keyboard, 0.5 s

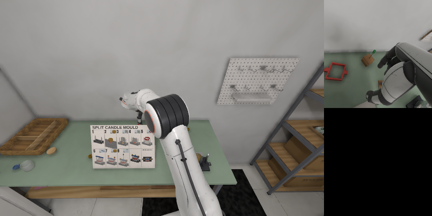R -117 642 724, -6 100 5, 66 0 75, 54, tips 21 15 176, 21 118 178, 9 62 106, -14 57 94, -31 55 84. Base. Head -13 37. Camera 856, 0 59 81, 100 0 0

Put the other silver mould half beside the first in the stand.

> a1 f1 w1 B 38 143 0.0
